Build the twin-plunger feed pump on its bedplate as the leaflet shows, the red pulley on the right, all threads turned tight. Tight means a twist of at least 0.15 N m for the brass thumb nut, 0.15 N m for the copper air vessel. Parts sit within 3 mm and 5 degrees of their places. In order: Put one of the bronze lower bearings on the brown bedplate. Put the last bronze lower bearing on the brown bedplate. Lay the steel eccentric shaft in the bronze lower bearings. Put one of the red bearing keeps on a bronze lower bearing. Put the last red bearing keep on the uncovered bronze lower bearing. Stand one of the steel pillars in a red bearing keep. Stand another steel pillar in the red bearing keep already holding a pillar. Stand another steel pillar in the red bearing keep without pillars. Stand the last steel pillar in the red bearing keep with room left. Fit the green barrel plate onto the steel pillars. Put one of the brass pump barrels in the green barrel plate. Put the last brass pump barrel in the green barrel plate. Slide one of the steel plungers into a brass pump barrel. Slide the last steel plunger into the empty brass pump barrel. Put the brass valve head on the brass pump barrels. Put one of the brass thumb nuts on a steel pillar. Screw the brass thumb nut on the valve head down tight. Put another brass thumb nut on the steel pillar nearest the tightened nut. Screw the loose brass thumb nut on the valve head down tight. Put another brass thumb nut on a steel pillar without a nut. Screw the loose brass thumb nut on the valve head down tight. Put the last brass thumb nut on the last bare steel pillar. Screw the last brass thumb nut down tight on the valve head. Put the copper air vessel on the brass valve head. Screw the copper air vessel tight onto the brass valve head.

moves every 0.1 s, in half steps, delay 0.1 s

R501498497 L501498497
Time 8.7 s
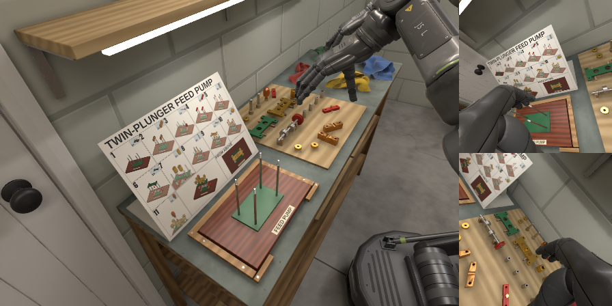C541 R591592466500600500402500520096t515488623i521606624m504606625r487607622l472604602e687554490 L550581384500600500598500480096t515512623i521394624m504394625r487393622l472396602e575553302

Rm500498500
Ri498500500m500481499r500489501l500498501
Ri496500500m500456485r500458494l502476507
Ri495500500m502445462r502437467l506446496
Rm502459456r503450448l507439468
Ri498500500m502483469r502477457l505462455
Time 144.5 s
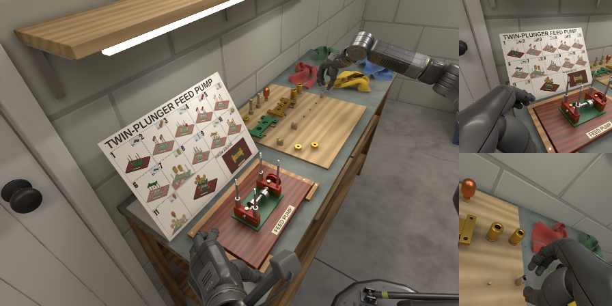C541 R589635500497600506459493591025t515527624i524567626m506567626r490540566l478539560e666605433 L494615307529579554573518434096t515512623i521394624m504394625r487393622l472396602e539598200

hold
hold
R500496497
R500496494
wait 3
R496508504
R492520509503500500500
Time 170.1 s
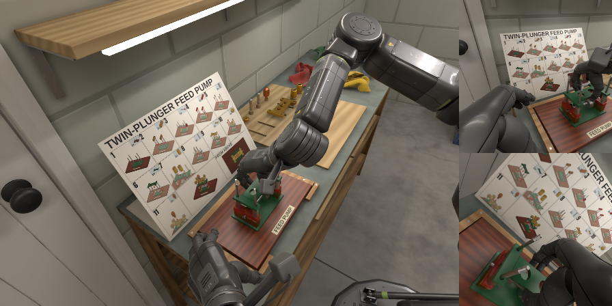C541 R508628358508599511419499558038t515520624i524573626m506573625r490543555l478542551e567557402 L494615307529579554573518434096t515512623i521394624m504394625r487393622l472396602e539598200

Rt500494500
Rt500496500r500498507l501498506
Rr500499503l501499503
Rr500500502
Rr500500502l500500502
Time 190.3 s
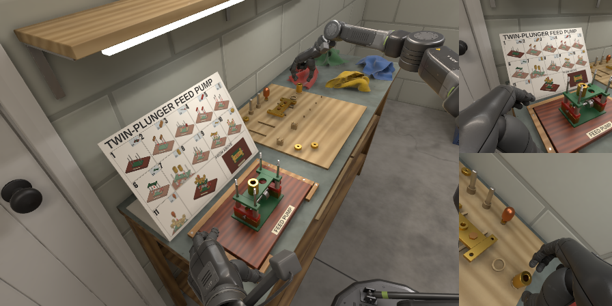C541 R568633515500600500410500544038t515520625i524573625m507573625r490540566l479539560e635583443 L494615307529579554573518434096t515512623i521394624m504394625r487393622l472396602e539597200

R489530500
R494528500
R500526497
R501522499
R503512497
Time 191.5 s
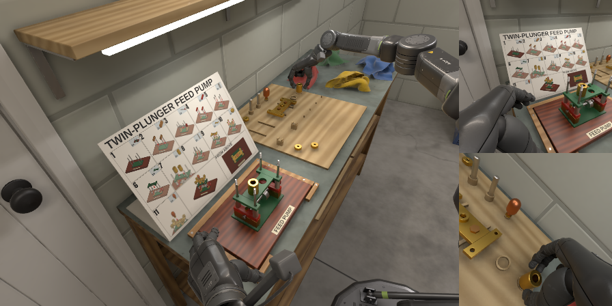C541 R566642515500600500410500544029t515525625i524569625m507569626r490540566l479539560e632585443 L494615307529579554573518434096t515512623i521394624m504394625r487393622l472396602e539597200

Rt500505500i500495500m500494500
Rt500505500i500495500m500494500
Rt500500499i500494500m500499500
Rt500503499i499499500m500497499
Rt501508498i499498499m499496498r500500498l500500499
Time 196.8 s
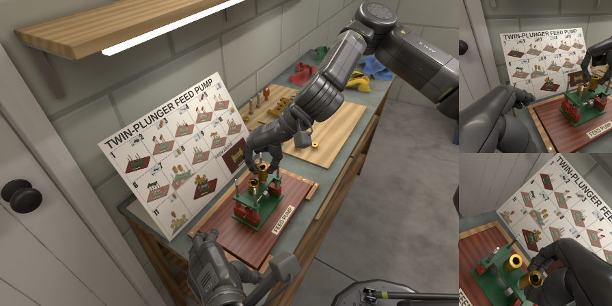C541 R512616363500600500404500528019t515529624i524563626m506563626r490543556l478541551e583557420 L494615307529579554573518434096t515512623i521394624m504394625r487393622l472396602e539598200

hold
R503502500
R503508500499500501500
R503514500
R501514501
R501512501t499512497m500494498
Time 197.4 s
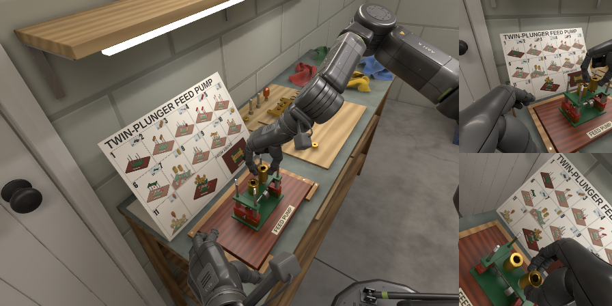C541 R512618363499600500404500528019t515529624i524563626m506563626r490543556l478541551e582558421 L494615307529579554573518434096t515512623i521394624m504394625r487393622l472396602e539598200

R503510500
R503506500
hold
hold
Rt501509498i500496499m500495498
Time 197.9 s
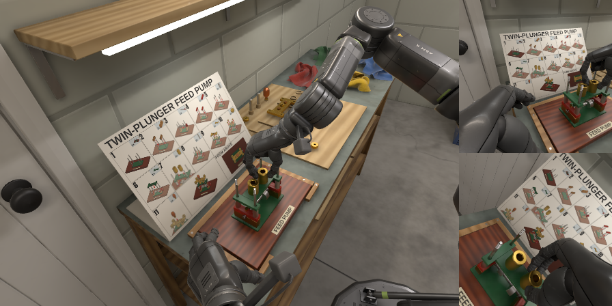C541 R512621363499600500404499528019t513529624i524563625m506564626r490543556l478541551e582559421 L494615307529579554573518434096t515512623i521394624m504394625r487393622l472396602e539598200

Rt500503499i500499499m500498499
Rt500499500i500501500m500501500
Rt500499500i500502500m500501500
Rt500498500i500502500m500502500
Rt500498500i500503500m500503500
Rt500495500i500506500m500506500r500499501l500499501
Rt501494500i500508500m500508500r500499502l500499504
Rm500505499r500498506l500499503
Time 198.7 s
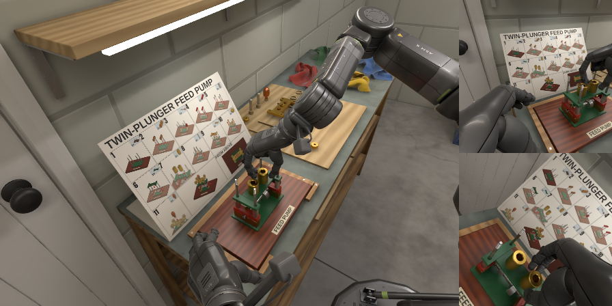C541 R512621363499600500404499528033t513523625i524570625m506571626r490542557l478540552e582559421 L494615307529579554573518434096t515512623i521394624m504394625r487393622l472396602e539598200

Rr500499504l501499506
Rt501499500l501499504
Rr500498503l501499504
Rr500498503l500500502
R501488501r500499503
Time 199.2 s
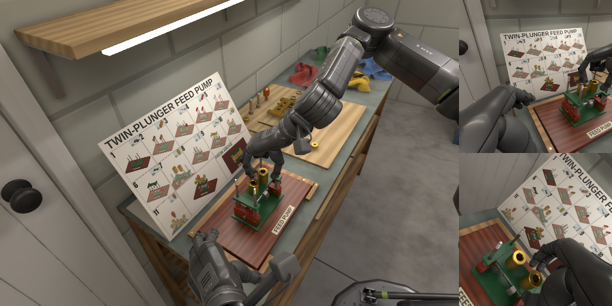C541 R512621363499600500404499528038t515520624i524573625m506573625r490539563l479539559e582559421 L494615307529579554573518434096t515512623i521394624m504394625r487393622l472396602e539598200

R503474500
R501450501r500501501
R503434500r500501501e514466494
R501430501r500501501
R503440500
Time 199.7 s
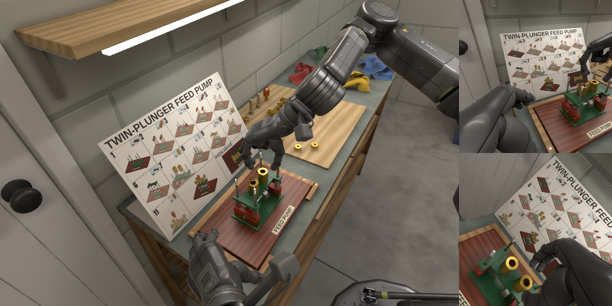C541 R512611363499600500404499528038t515520624i524573625m506573625r490540565l478539559e584556421 L494615307529579554573518434096t515512623i521394624m504394625r487393622l472396602e539598200

R503464500
R503484500
hold
hold
R507500531500502500500t500505500i500495500m500496500
R514502562499506501500
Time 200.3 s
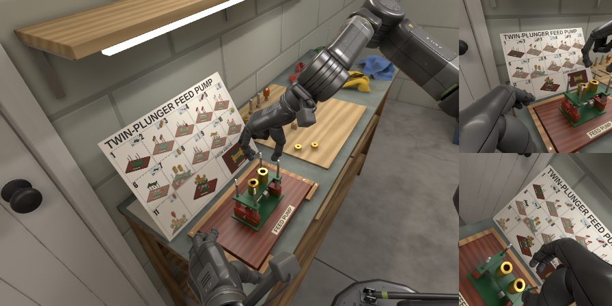C541 R512605363499600500404500528038t515520624i524573625m506573625r490540566l478539559e586553420 L494615307529579554573518434096t515512623i521394624m504394625r487393622l472396602e539598200

R520506594500508503500t500505500i500495500m500496500
R523506608500510503500t500501500i500499500m501500500e567522551
R521506619501512501500t500505499i499497500m500498500r500500499l501500499
R519504621501512501500t500502500i500498500r500500501l501500500
R519508618501512501500t500502500m500499500r500500501
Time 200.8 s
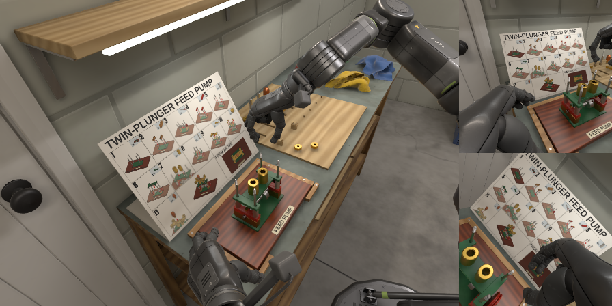C541 R516606387498600500406498535026t515527624i523567625m506569625r490540565l479539559e601559433 L494615307529579554573518434096t515512623i521394624m504394625r487393622l472396602e539597200

R516508618501512501500t500506499i500497499m500497499r500500499l500500499
R513506618501512501500t500499500i500501500m500499500r499500500l500500501e559530527
R512506620503512503500t500499500i500501500e552526520
R508504619503510503500m500500501r500500501l500500501e547522516
R506506620501510501500
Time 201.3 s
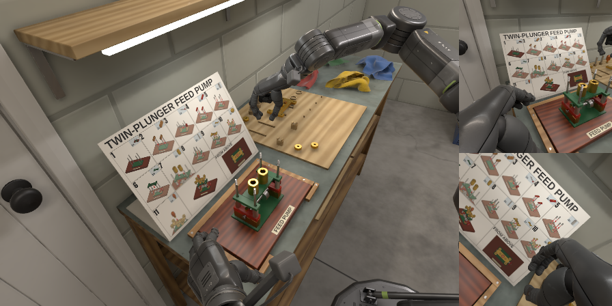C541 R519609416497600501410496544023t515528624i524566625m506567625r490540566l479539560e616567439 L494615307529579554573518434096t515512623i521394624m504394625r487393622l472396602e539598200

R502506619501508501500
R498508620501510501500
R492506618503510503500
R489506615503510503500e497504500
R485504617503510503500
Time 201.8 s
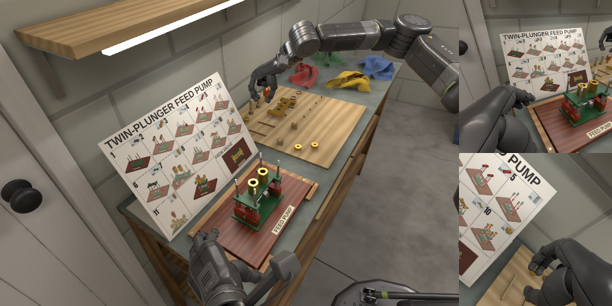C541 R518611442496600502413496550023t515528624i524567625m506566625r490540566l479539560e620571441 L494615307529579554573518434096t515512623i521394624m504394625r487393622l472396602e539598200

R484504615503510503500
R483512613503512503500
R483524604503512503500
R486538583
R490548556501504501500
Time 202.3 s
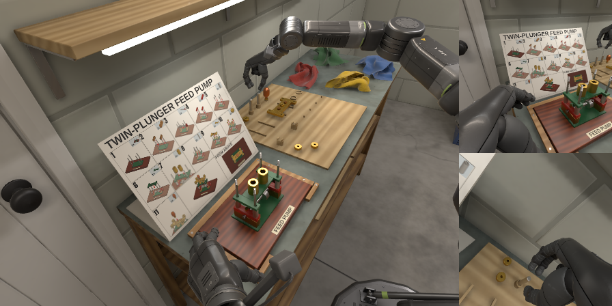C541 R514615472495600504419494558023t515528624i524567625m506566625r490540566l479539560e613573440 L494615307529579554573518434096t515512623i521394624m504394625r487393622l472396602e539598200

R496552528
R499548513e492514500
R501530501e497504500
hold
hold
